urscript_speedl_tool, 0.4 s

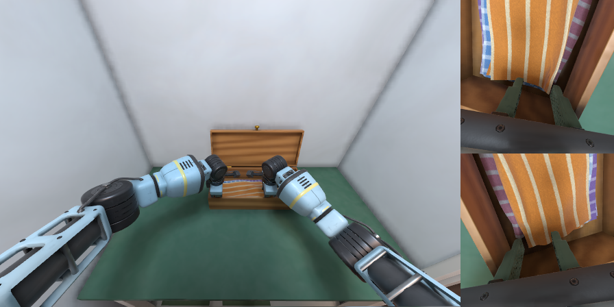R 165 594 456, 0 98 18, 1 -18 98, 42. L -55 591 455, 0 98 19, -1 19 -98, 42. Base. Head 0 38. Camera 648, 0 62 79, 100 0 0

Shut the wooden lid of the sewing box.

speedl(in_tool([-0.001, 0.007, -0.089, 0.00, 0.00, 0.00]), a=5) # right
rq_move(157) # right
speedl(in_tool([-0.002, -0.008, -0.087, 0.00, 0.00, 0.00]), a=5) # left
rq_move(157) # left
set_base([0.000, 0.000, 0.000])
set_head([0.00, 0.00])
